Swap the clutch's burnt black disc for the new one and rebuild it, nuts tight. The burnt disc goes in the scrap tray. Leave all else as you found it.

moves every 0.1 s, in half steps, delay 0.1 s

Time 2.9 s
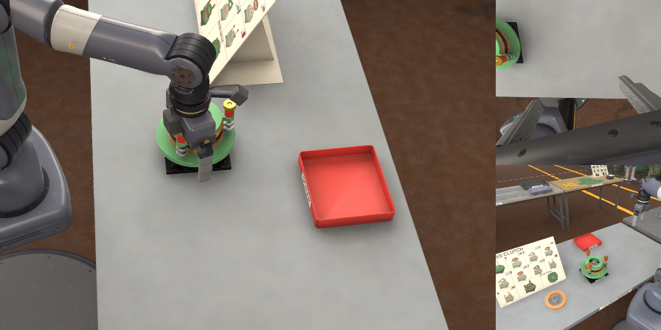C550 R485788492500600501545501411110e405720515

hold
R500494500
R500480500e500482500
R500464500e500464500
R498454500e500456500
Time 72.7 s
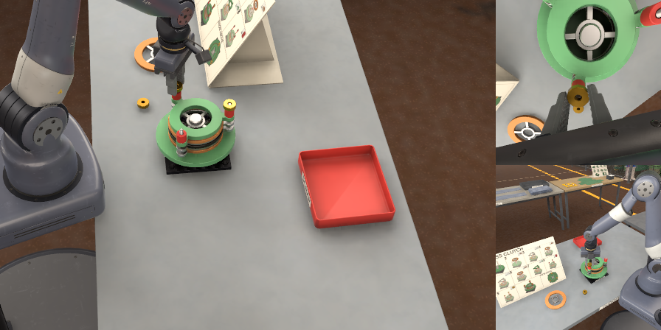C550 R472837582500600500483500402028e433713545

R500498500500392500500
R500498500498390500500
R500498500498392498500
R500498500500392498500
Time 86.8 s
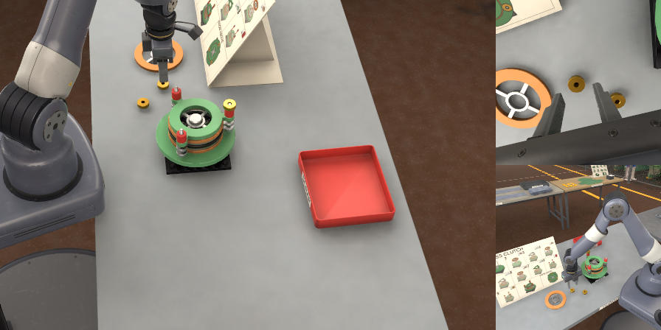C550 R462853615500600500512500401042e437727571

R528408466500510500500
R538420456500510500500
R549430445500510500500
R557440435500510500500
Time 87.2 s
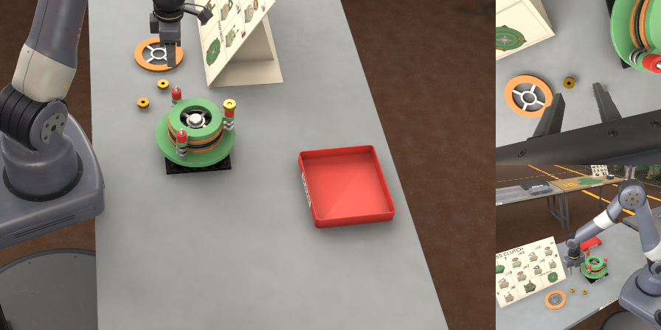C550 R470835606500600500505500400042e434718557

R562452429500510500500
R566464424498510500500
R568472422498512500500
R570480422500510500500
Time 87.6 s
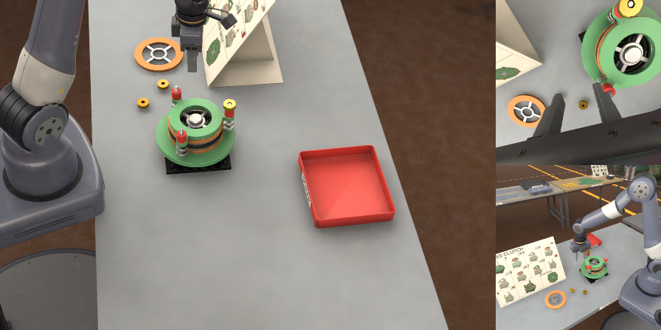C550 R486826588500600501496501400042e436714546

R570486422500508500500
R568494422498508500500
R559508433498508498500
R545518450498506498500
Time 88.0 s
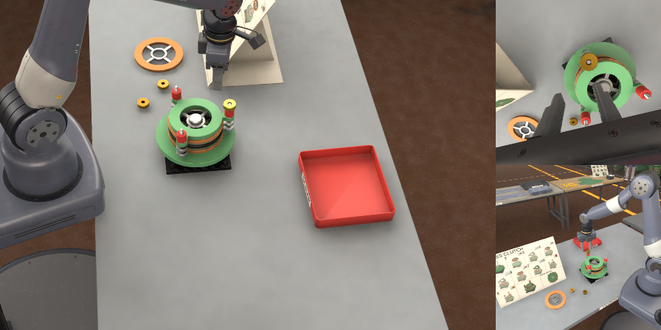C550 R499826574500600500491500400042e442715541

R524522471
R509520487
hold
hold
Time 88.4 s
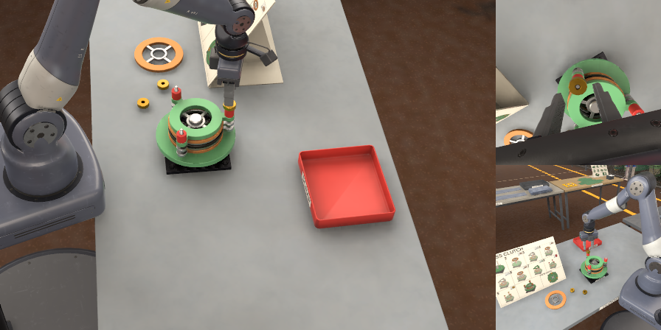C550 R503830570500600500490500401042e445716541

hold
R498512500500502500500
R498524500
R498532500
R500532500
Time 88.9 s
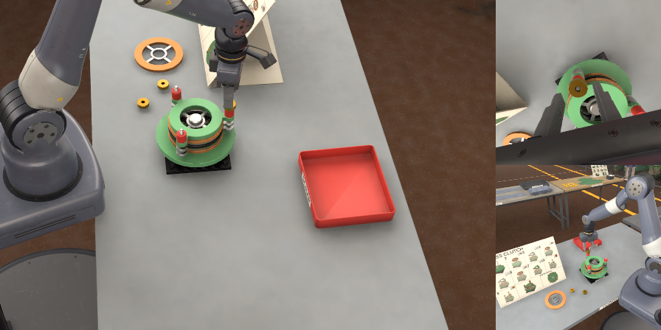C550 R502833571500600500489500401042e448718542

R500526498
R500516498
R498506498
hold
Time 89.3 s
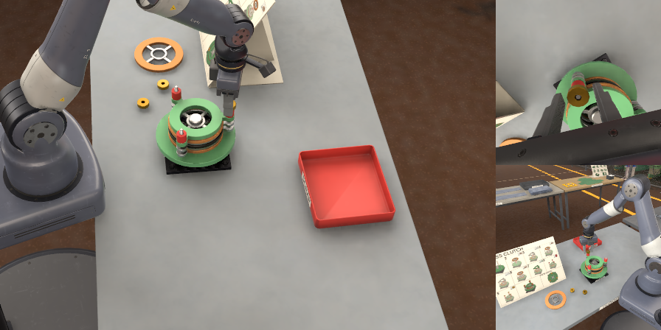C550 R502838571500600500489500401042e450719543

hold
R500500500502500500460
R500500500502500500460
R500498498500500500462
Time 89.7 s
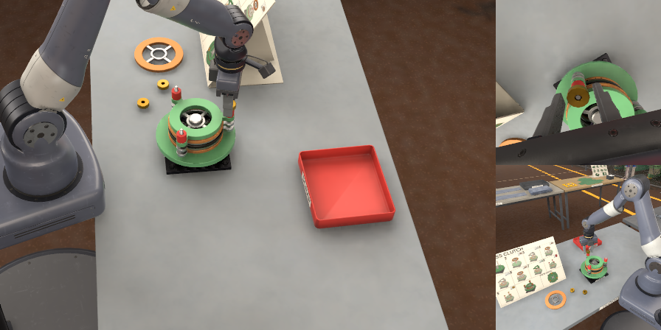C550 R502838571500600500489500401034e450719543

hold
R500498498500492500500
R500498498500458500500
R498498498500418500500
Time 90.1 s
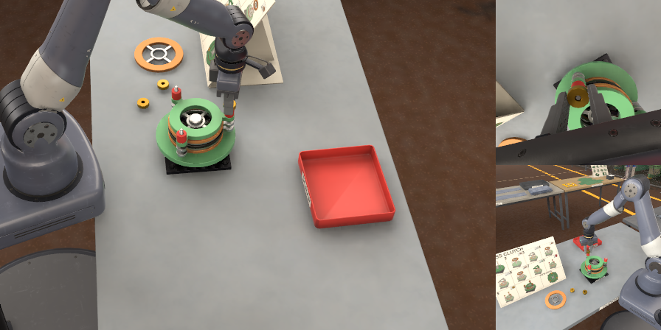C550 R502838571500600500495500400029e450719543

R498498498498400500500
R498498498498398500500
R498498498498396500500
R498498498498398500500
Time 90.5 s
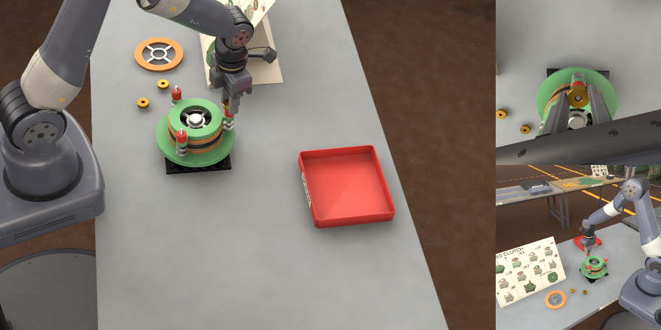C550 R502838571500600500563500422028e450719543

R498498498498398500500
R498498498500398500500
R498498500500398500500
R498498500498398498500
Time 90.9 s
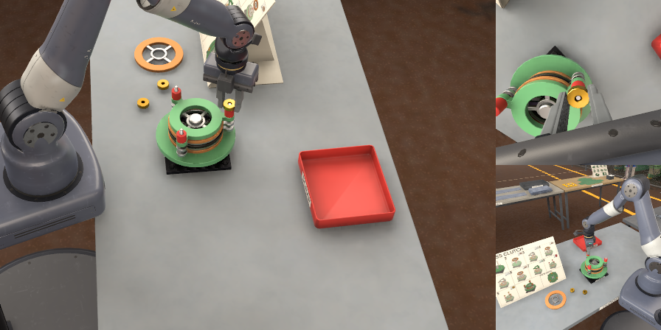C550 R502838571500600500600500499028e450719543

R498498500500400498500
R498498500500400500500
R498498498500398500500
R498498498500398500500
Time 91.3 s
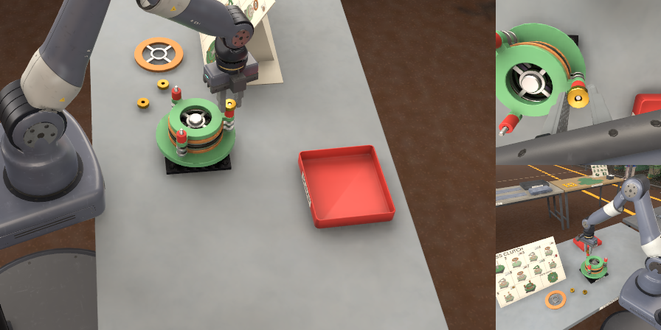C550 R503838571500600500579500561028e450719543

R498498498498398500500
R498498498498400500500
R498498498498400500500
R498498498498406500500
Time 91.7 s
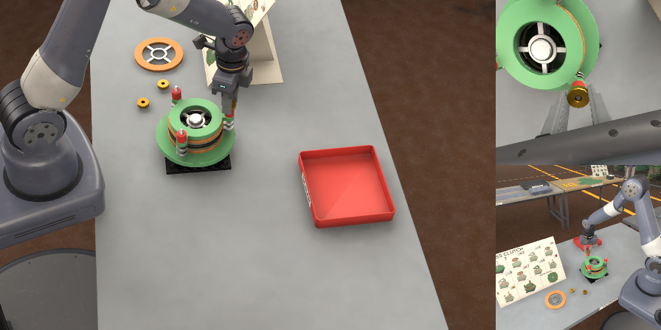C550 R503838571500600500514500599028e450719543

R498498498498440500500
hold
hold
hold
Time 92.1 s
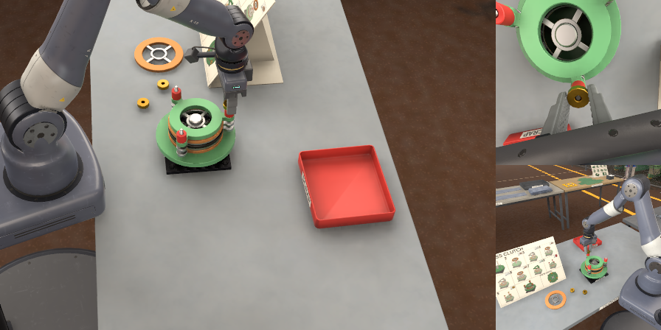C550 R503838571500600500478500598028e450719543

R498498498500500500510
hold
hold
hold
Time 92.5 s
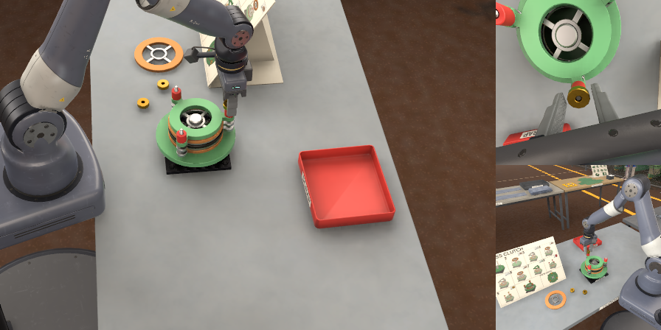C550 R502838571500600501478500598038e450719543

R500498500500524500500
R500498500500568500500
R498500498500598500500
R498500498500608500500
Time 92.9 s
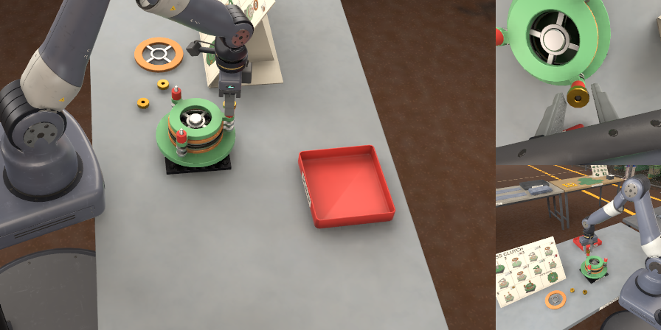C550 R502838571500600500522500597038e450719543

R500498498500608500500
R500498498502608500500
R500500498502608500500
R498500498500606500500
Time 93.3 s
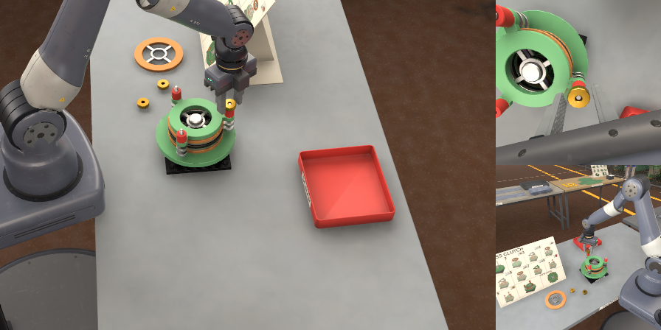C550 R502838571500600500587500550038e450719543

R498498500500608500500
R500498500500608500500
R500498498500606500500
R498500498502606500500
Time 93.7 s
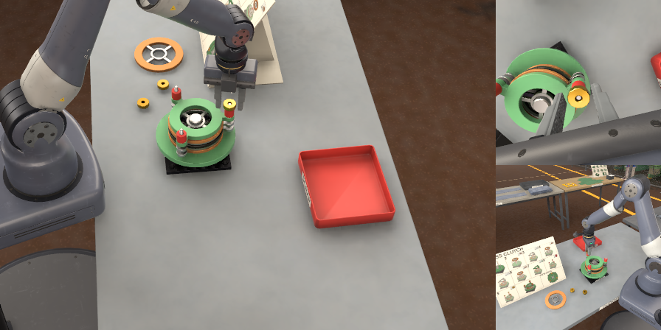C550 R502838571500600500596500471038e450719543

R498500498502608500500
R500498498500608500500
R500498498500610500500
R500500500502608500500
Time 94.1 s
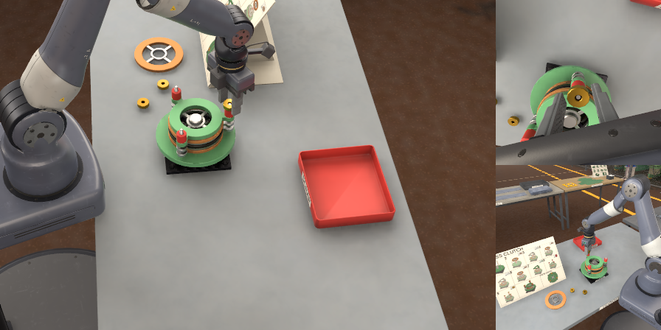C550 R502838571500600500543500410038e450719543

R498500498502608500500
R498498498500610500500
R500498498500610500500
R500500500500606500500
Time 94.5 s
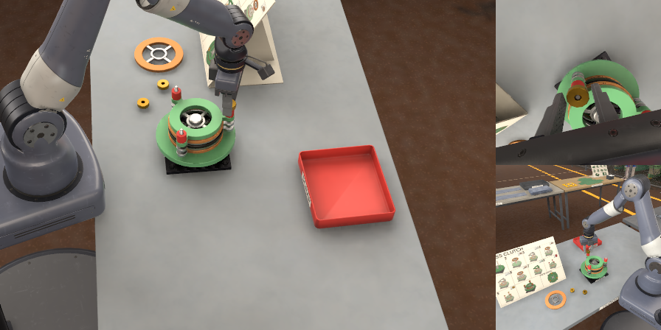C550 R502838571500600500463500407038e450719543

R500500498500606498500
R498498498502608498500
R498498498502610500500
R500498498502608500500
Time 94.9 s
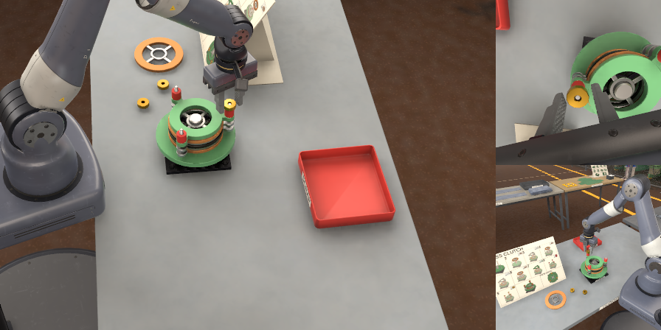C550 R502838571500600500407500464038e450719543

R500500500500606500500
R498500500500608500500
R500498498502608500500
R500498498502606498500
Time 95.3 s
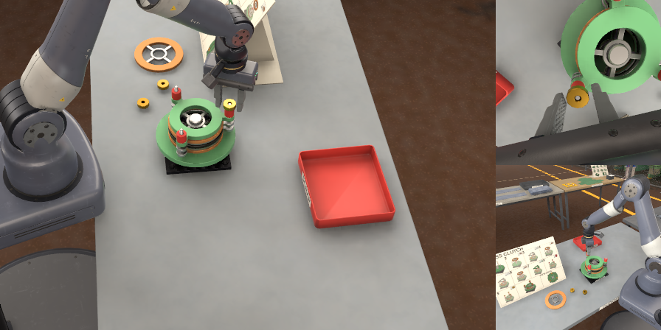C550 R502838571500600500410500543038e450719543

R498498498500584500500
R498500500500542500500
hold
hold
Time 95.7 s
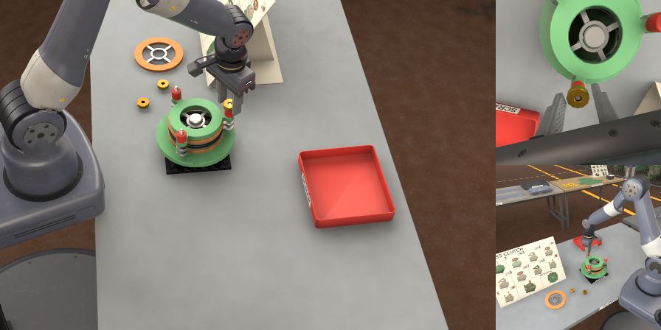C550 R502838571500600500433500574038e450719543

R500498498500498500462
hold
hold
hold
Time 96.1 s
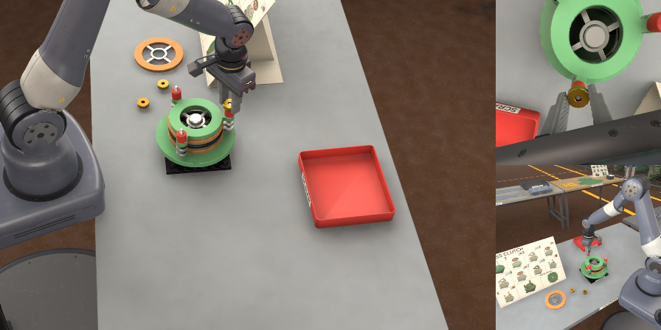C550 R502838571500600500432500574029e450719543

hold
hold
R498498498500476500500
R498498498500432500500
R498498498500402500500
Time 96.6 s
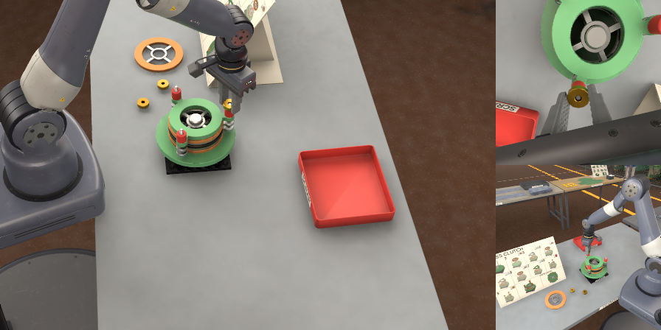C550 R502838571500600500422500563028e450719543

R498498498498394500500
R498498498498392500500
R498498498498392500500
R498498498500392500500
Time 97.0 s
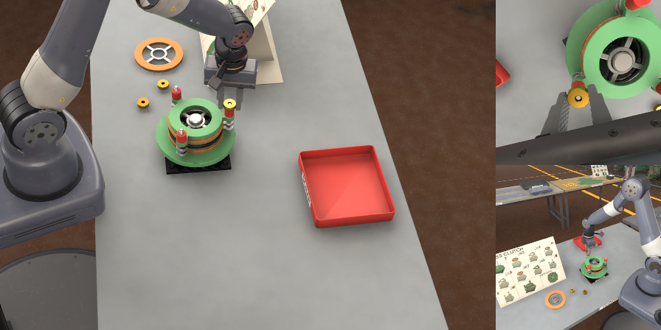C550 R502838571500600500401500487028e450719543

R498498498500392500500
R498498498498392500500
R498498498498394500500
R498498498498394500500
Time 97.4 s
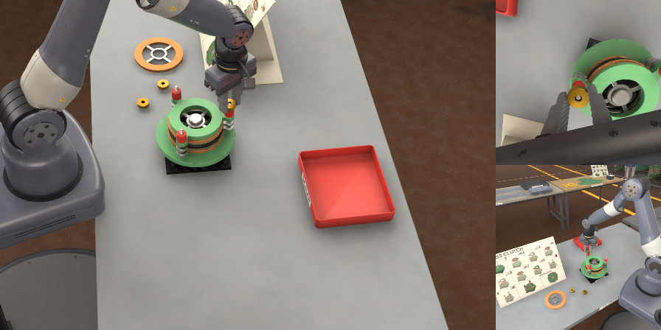C550 R503838571500600500441500419028e450719543

R498498498498390500500
R498498498498390500500
R498498498498394500500
R498498498498394500500
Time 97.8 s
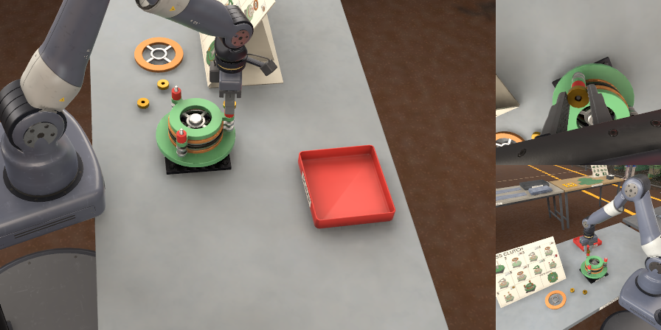C550 R503838571500600501529501404028e450719543

R498498498498390500500
R498498498498392500500
R498498498498392498500
R498498498498392498500
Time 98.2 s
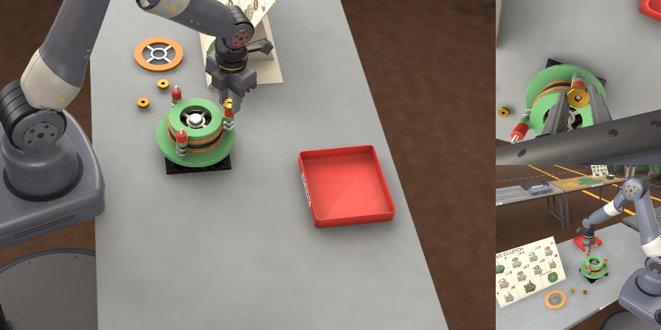C550 R502838571500600501586501448028e450719543

R498498498498394498500
R498498498498394498500
R498498498498392498500
R498498498498390498500
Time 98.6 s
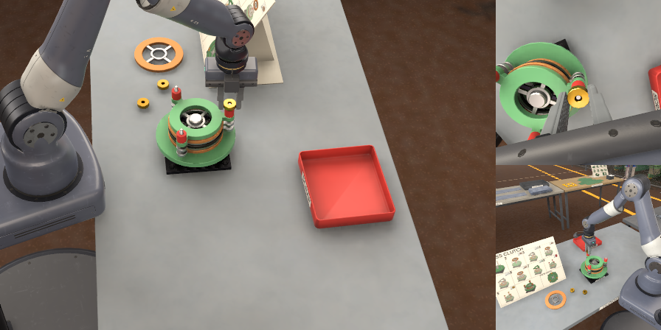C550 R502838571500600500596500526028e450719543

R498498498498390500500
R498498498500394500500
R498498498500392500500
R498498498498390500500
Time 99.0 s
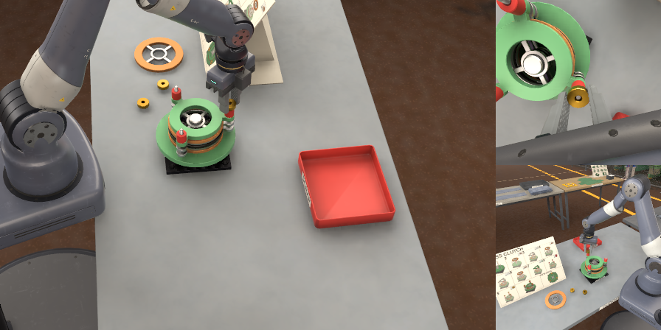C550 R502838571500600500546500589028e450719543

R498498498498394500500
R498498498498416500500
R498498498500460500500
hold
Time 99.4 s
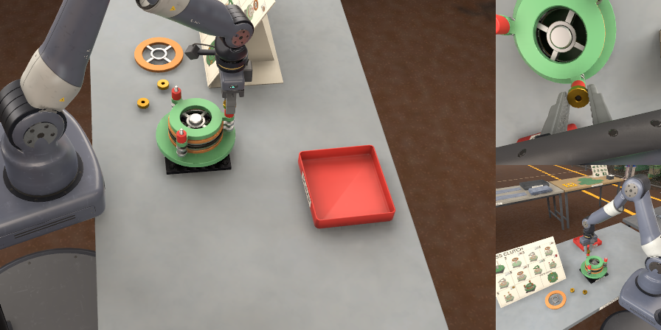C550 R502838571500600501480499598028e450719543

hold
R498498498498500500510
hold
R498498498500500500500
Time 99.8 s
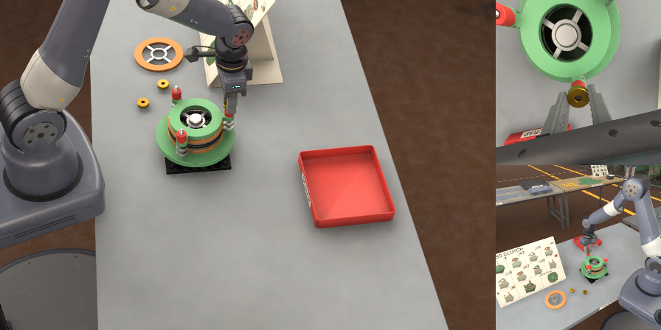C550 R502838571500600500479500598034e450719543

hold
R500500500500508500500
R500500500500546500500
R500498498500586500500
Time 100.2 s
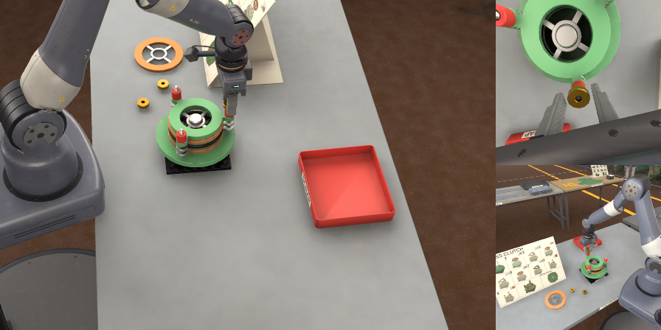C550 R502838571500600500485500599038e450719543

R500498498502604498500
R500498498502608498500
R498500498500610500500
R498500498500608500500
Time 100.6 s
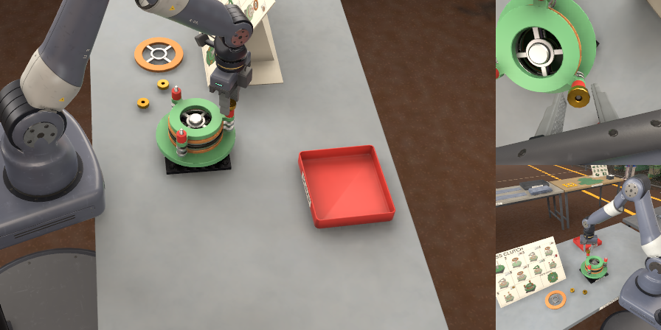C550 R502838571500600500560500580038e450719543

R500500500502606500500
R500498500502608500500
R500498498500608500500
R498498498500608500500
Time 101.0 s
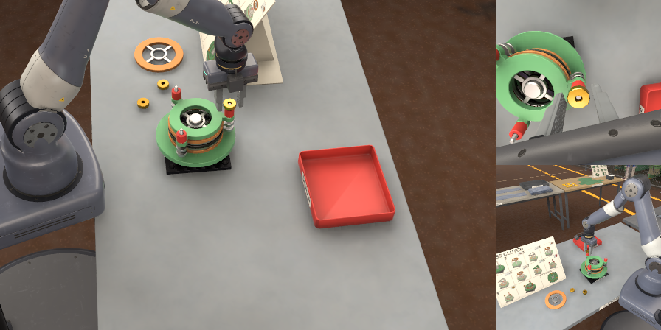C550 R502838571500600500599500511038e450719543

R498500498502608500500
R500500498502606500500
R500498498502608500500
R498498500500610500500
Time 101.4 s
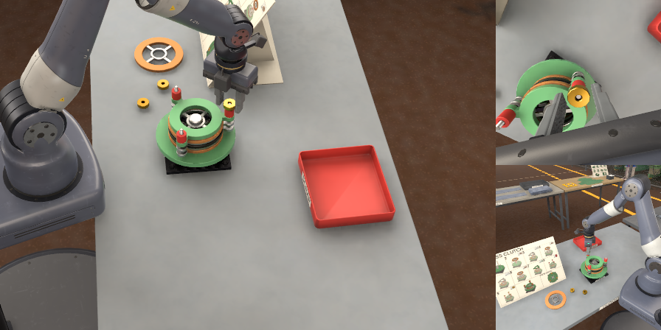C550 R502838571500600500576500435038e450719543

R498498500500606500500
R500500498502606500500
R500500498502608500500
R500498498500606500500
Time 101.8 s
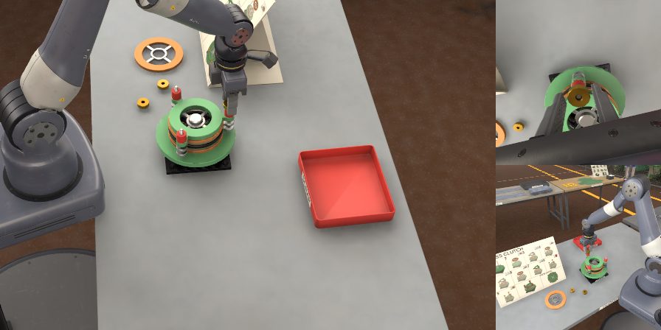C550 R502838571500600500504500400038e450719543

R498498498500608500500
R498500498502610500500
R500500500502610498500
R500498500500608500500
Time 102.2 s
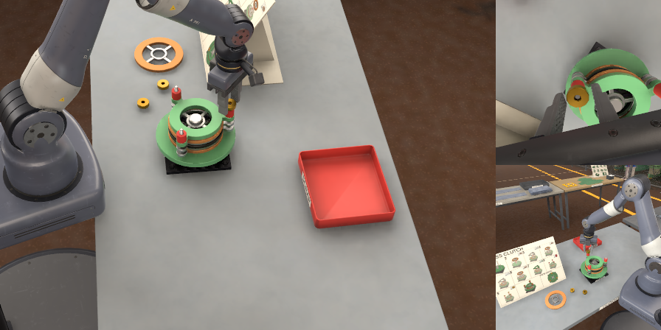C550 R502838571500600500430500429038e450719543

R498498498500610500500
R500500498502610500500
R500500498502606498500
R500498498500608500500
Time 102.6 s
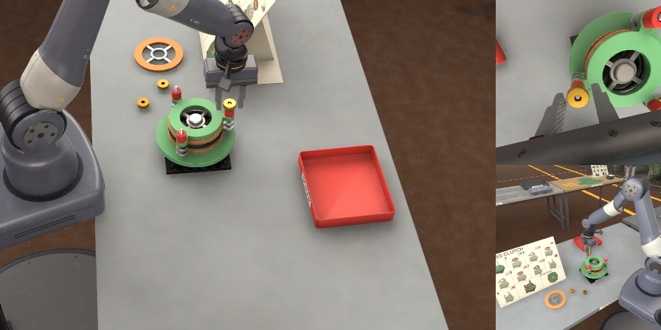C550 R502838571500600500400500504038e450719543

R498498500500608500500
R498500498502600500500
R498500498502562500500
R500498498500520500500
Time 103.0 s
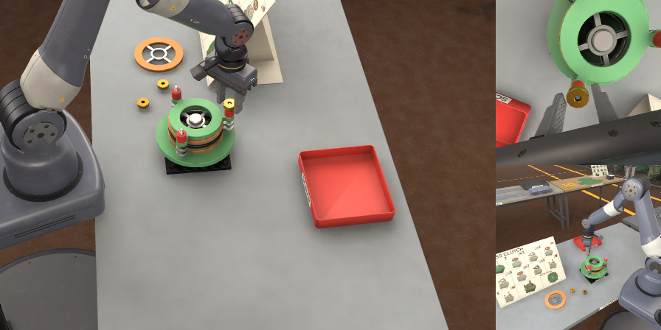C550 R502838571500600501430499571038e450719543

hold
R500498500500500500462
hold
R498500498
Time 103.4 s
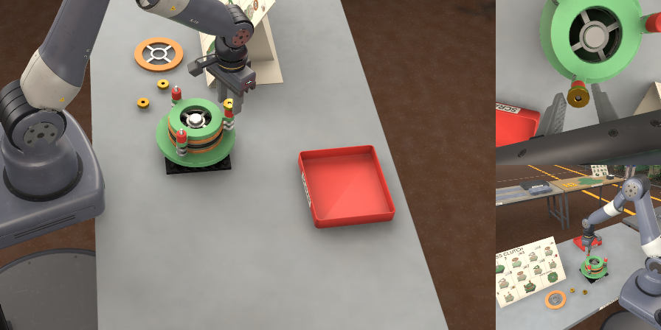C550 R502838571500600500433500574034e450719543

R498500498
hold
hold
R498500498500492500500
R498500498500454500500
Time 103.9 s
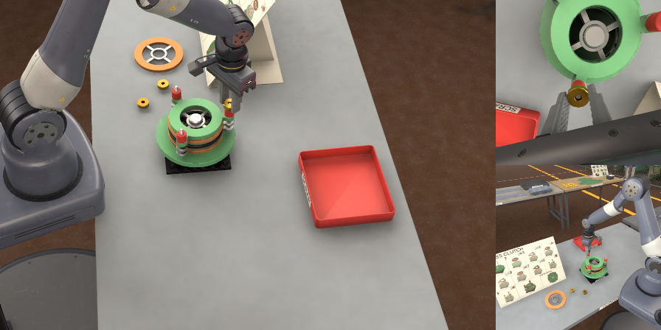C550 R503838571500600500432500573028e450719543

R498500498500414500500
R498500498498398500500
R498500498498394500500
R498500498500390500500
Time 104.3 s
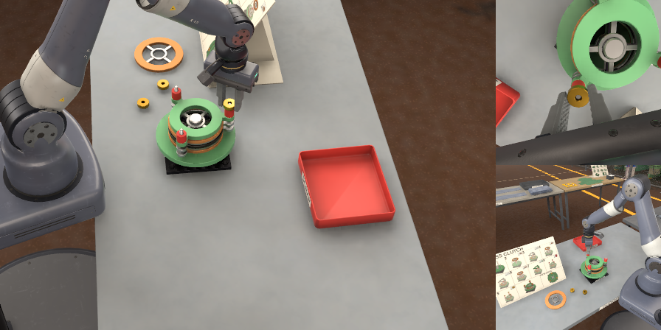C550 R502838571500600500402500519028e450719543

R498500498500390500500
R498500498498392500500
R498500498498394500500
R498500498500392500500
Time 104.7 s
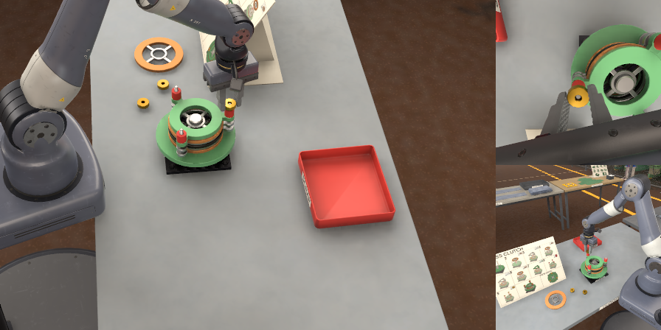C550 R502837571500600500419500441028e450719543

R498500498500390500500
R498500498498392500500
R498500498498390500500
R498500498498392500500
